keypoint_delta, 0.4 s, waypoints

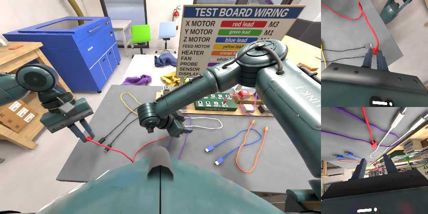R 110 400 268, 70 66 27, -37 1 93, 50. L -249 345 185, 22 94 -25, -77 1 -64, 15. Base. Head 0 47. Camera 469, 0 73 68, 100 0 0

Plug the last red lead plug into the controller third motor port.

R509542506492501525507500484 L500500500511500509488501490 B500500500 E501500
